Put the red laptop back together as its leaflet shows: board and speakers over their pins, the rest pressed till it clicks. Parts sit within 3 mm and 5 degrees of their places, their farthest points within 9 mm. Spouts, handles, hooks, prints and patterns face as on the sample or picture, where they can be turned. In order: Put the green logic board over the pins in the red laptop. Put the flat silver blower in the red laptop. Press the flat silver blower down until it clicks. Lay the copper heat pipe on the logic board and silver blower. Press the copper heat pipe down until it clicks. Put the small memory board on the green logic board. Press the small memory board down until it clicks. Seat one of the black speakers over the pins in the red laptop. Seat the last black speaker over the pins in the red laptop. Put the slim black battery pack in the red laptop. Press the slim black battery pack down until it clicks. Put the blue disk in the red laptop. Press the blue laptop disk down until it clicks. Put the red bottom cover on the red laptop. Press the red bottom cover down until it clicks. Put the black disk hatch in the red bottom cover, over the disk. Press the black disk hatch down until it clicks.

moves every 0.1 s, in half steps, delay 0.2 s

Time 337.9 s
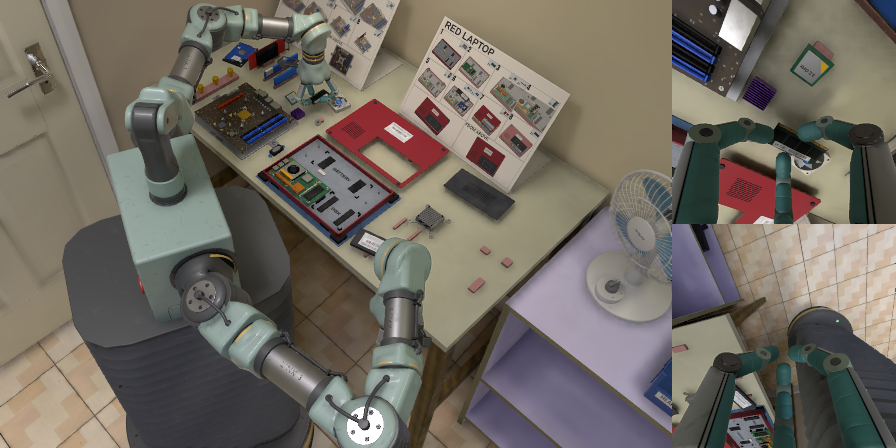C552 R532787408500600500400500501014t500485646i513507646m487507647e517738340 L489824612500600501470499595031t500525632i519490631m479487632e424748593

L496496352i500500501m505507497
L494498352498502500500
L494498354i497501498m505506497
L494498354498502498500
L494498354i499500499
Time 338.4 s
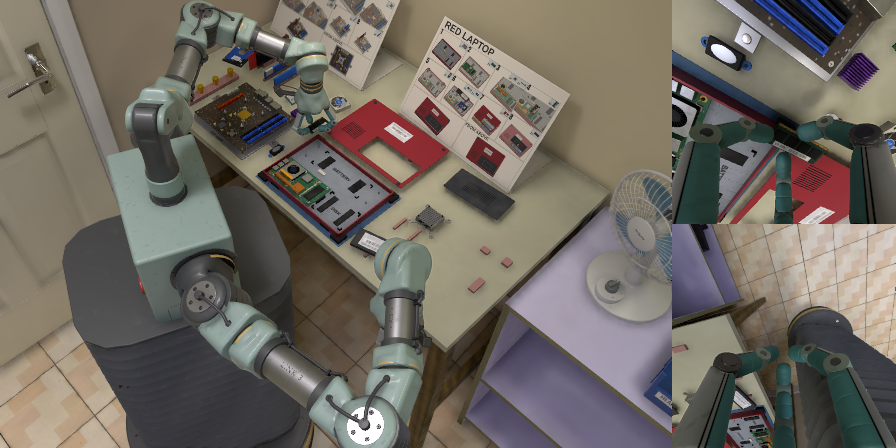C552 R532787408500600500400500501014t500485646i513507646m487507647e517738340 L489823582500600500471500596031t500525632i519490632m479487633e421746593

L494498356e563496488
L494498356500502500500
L496500358
L495502364498502500500
L494504382498502500500
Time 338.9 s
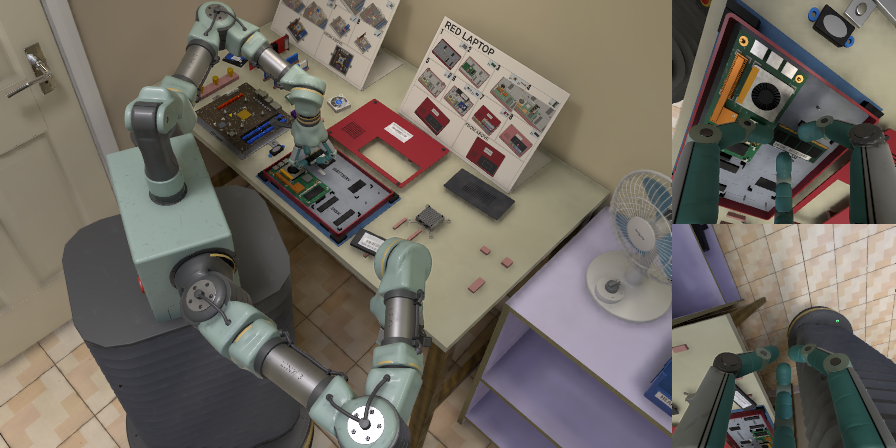C552 R532787408500600500400500501014t500485646i513507646m487507647e517737340 L488823552501600501472500596031t500525632i518489631m479488633e430745591

L496504406
L496506440
L498506466
hold
hold
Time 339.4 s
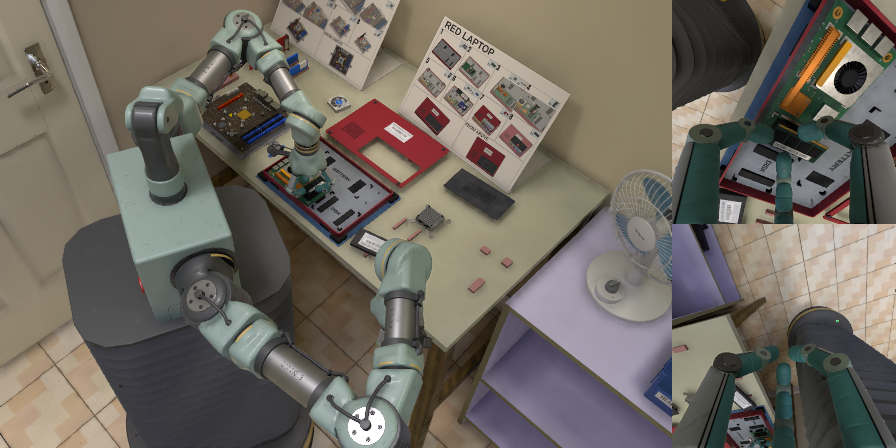C552 R532787408500600500400500501014t500485646i513507646m487507647e517737340 L487824531501600500473500596031t500525632i518489631m479488633e447747586

hold
Li500501500m505506496
hold
hold
L498500500
L498502500
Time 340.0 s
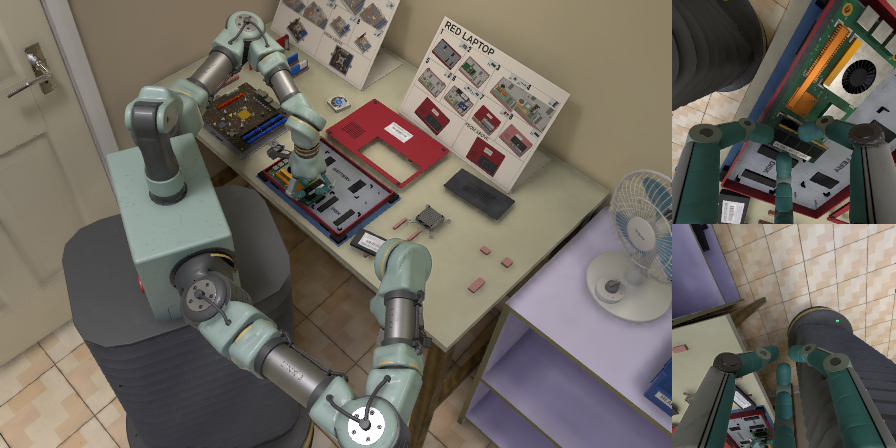C552 R532787408500600500400500501014t500485646i513507646m487507647e517737340 L487825530501600500473500596031t500525633i518490631m479488633e448748586

L496508500502500498500
L496514500502500496500
L496518500502502494500
L498520500502502494500e504506498
L498514500e506506496
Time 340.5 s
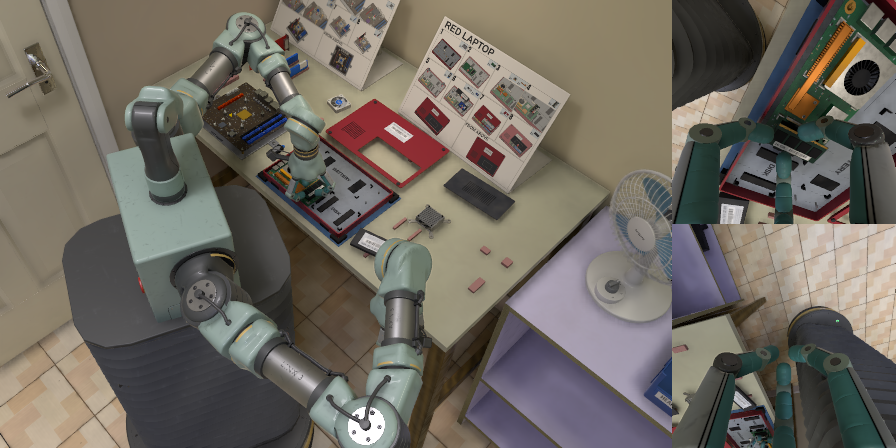C552 R532787408500600500400500501014t500485646i513507646m487507647e517737340 L487827530502600501473500596031t500525633i518490631m479488633e448749586

L498508500502500498500e506500498
L498502500
hold
hold
hold
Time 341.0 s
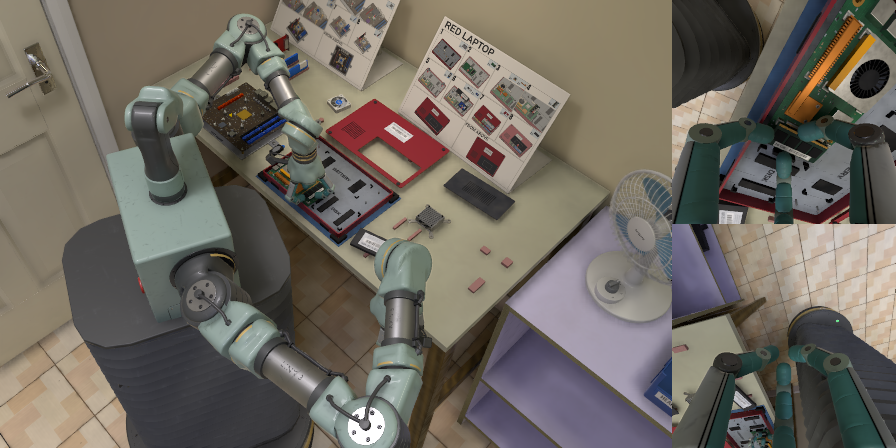C552 R532787408500600500400500501014t500485646i513507646m487507647e517737340 L487829530504600501474500596031t500525633i518490631m479488633e448750586

Li501500502
hold
hold
L498498500
hold
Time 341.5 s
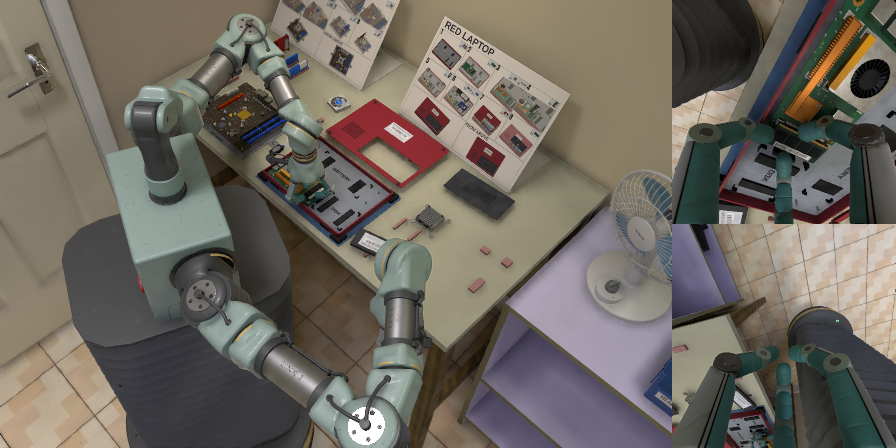C552 R532787408500600500400500501014t500485646i513507646m487507647e517737340 L487829530504600501474500596031t500525633i518490631m479488633e448750586

hold
hold
L498498500500500500500
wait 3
Lt500497498i500499500m504504497
L498500500t500499499i500499500m501501499
L498502500t500501500i501500500m499500500
Lt500503500i502499500m498499500
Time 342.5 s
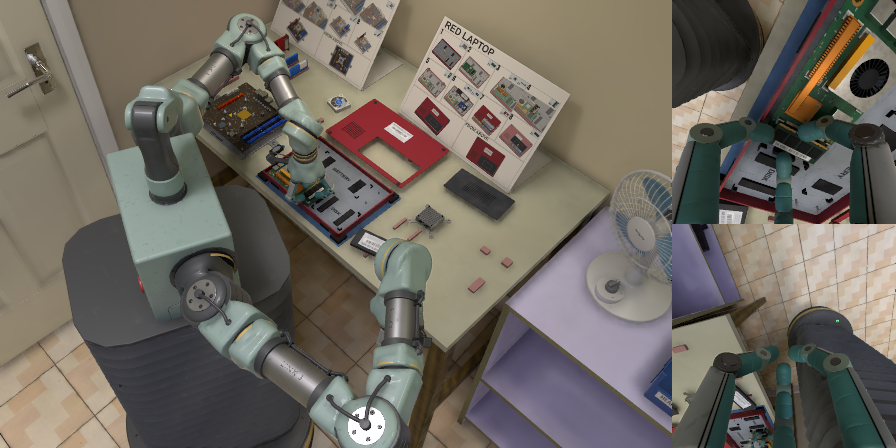C552 R532787408500600500400500501014t500485646i513507646m487507647e517737340 L487829530504600501474500596031t500525633i519490632m479488632e448749586

Lt500504500i503498500m497498500
L498500500502500498500t500502500m498499500
Li503498501
Li504498502
hold
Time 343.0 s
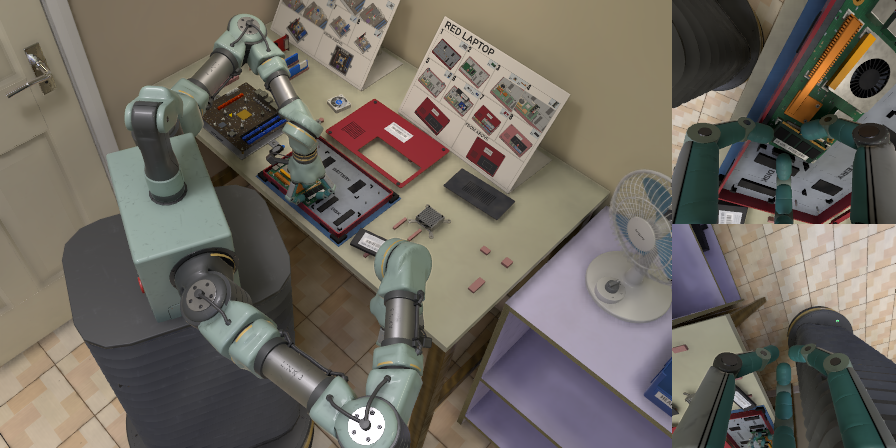C552 R532787408500600500400500501014t500485646i513507646m487507647e517737340 L487829530504600501474500596036t500529632i519490630m477486632e448750586

L496500500i504498503
L496498500i504498503
L496496500i505497503
L496492500i505497503
L496488498
L496486498
hold
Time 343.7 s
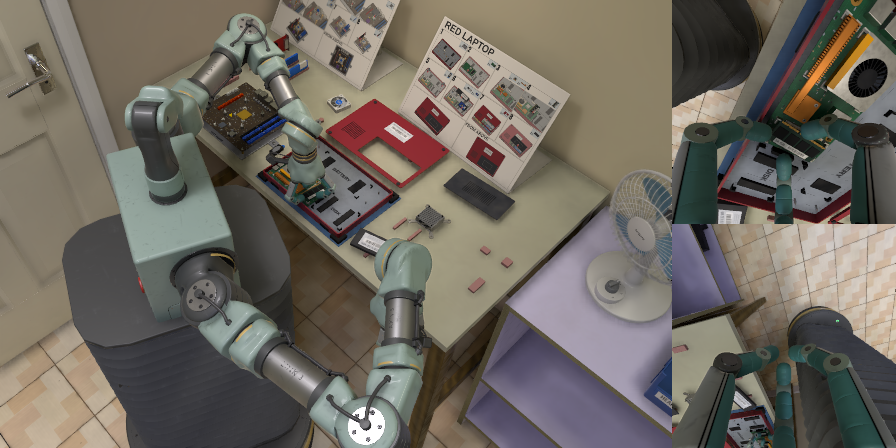C552 R532787408500600500400500501014t500485646i513507646m487507647e517737340 L487829531504600502474499596037t500528632i522489632m477486632e448749586

Li500499500
Li499500499
Lt500499500i499500499
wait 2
L500498502t500495500i496502500m504502500
L502498504498500502500t500488500i490506500m510506500
L509498507i490506500m510506500
